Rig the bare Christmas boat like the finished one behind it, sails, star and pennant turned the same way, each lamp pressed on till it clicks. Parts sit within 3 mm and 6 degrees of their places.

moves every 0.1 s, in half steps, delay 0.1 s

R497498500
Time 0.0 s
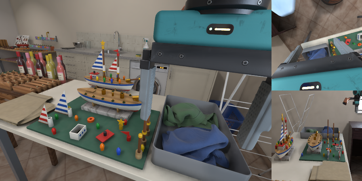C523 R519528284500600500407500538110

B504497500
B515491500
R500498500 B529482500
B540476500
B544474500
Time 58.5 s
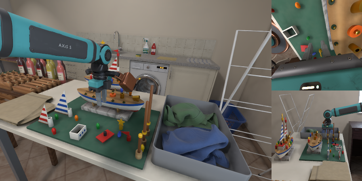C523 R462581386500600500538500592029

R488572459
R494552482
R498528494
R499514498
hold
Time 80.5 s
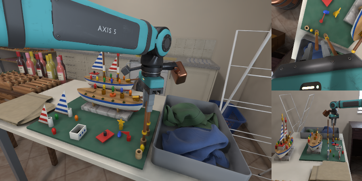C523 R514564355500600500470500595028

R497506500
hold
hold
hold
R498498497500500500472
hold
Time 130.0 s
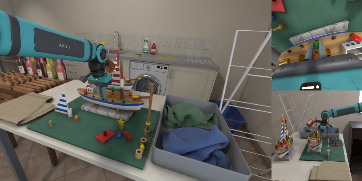C523 R460580406507598516407500538016

hold
R499508498
R499514498
R500518497
R500520497
R500522497
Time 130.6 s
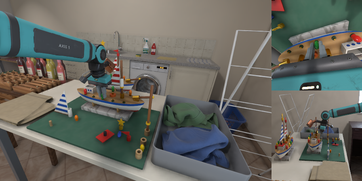C523 R460580407507598517407500538016

hold
hold
hold
R499508498
R499500498498500501512
R499498498
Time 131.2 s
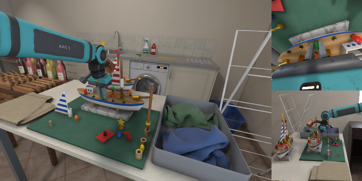C523 R460580407507598517407500538016

hold
R499494496
hold
hold
hold
R500480497
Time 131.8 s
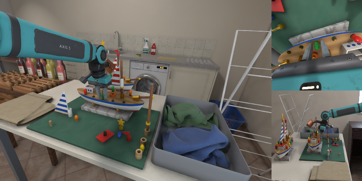C523 R460580406506598516407500538028

R496464495
R490448490500498500500
R478448484500494500500
R452466468500484500500
R424490454500474500500
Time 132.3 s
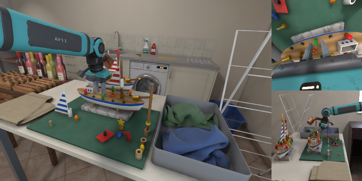C523 R457572405506598516407500536028

R407518447500464500500
R402536448500460500500
R408556453500456500500
R416568457500458500500
R434578467501462502500
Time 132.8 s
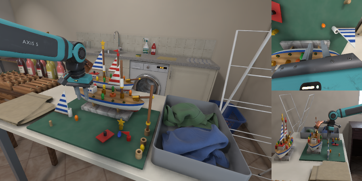C523 R437579394502598517400501506028

R451584477500468503500
R472570488500480503500
R488550497498490501500
R497526500500496500500
R499516498
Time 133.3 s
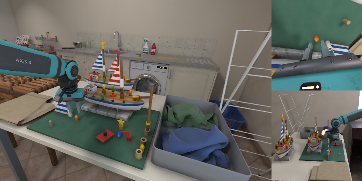C523 R428595390498599517401500487028

hold
hold
hold
R500514500
R501530502
R500538503
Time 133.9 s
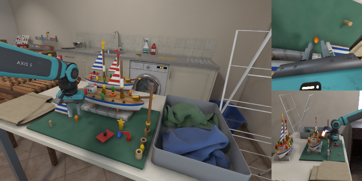C523 R428597390498599517401500487028

R500534503
R500524500
R500516500
hold
R499502498
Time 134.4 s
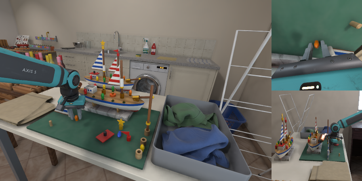C523 R428605391498599517401500487028

hold
R500500497500500500472
hold
hold
hold
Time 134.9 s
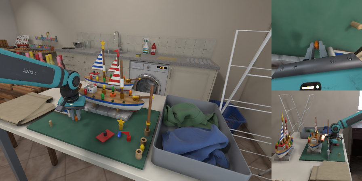C523 R428606391498599517401500487016

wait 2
R504480499
R510460500
R531430502
R554410505
R574398510501506502500
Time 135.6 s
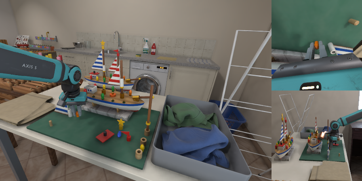C523 R431598391498599517401500487016

R583396511500512500500
R590400511500522500500
R593402511499528498500
R597406511502536499500
R601408513500540497500
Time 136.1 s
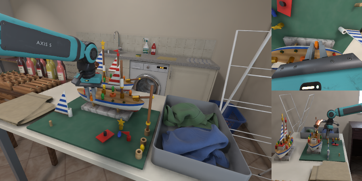C523 R451575394499599517400499501016

R605416512500542497500
R609426514499542498500
R612448514500540500500
R612474514500538500500
R597524511499536498500
